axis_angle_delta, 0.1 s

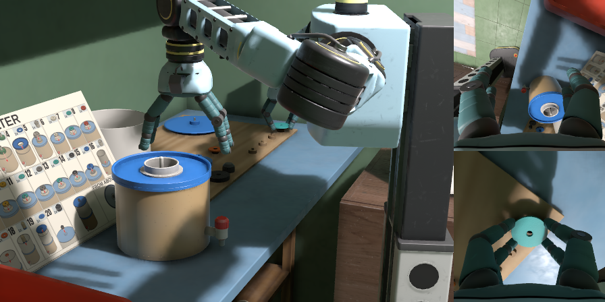R 177 -758 33, 0 1 -100, -97 -26 0, 41, tips 19 -28 131, 19 29 131, -19 28 131, -19 -27 131. L 330 281 297, 0 0 -100, 100 -5 0, 112, tips 18 66 131, 19 -66 131, -19 -66 131, -19 66 131. Base. Camera 182 1366 640, 7 -95 -31, -100 -8 1

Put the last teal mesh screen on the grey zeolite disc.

right position: 1.5 4.1 2.8; rotation: -1.00 0.03 -0.01 0.3; gripper: 2.6; thumb: 0.0 0.8 -0.2; index: 0.0 -1.3 -0.3; middle: 0.0 -1.3 -0.3; ring: 0.0 1.2 -0.3
left position: -0.1 0.1 0.0; rotation: -0.86 -0.51 -0.01 0.1; index: 0.0 0.0 0.0; middle: 0.0 0.0 0.0; ring: 0.0 0.0 0.0
base: 0.0 0.0 0.0
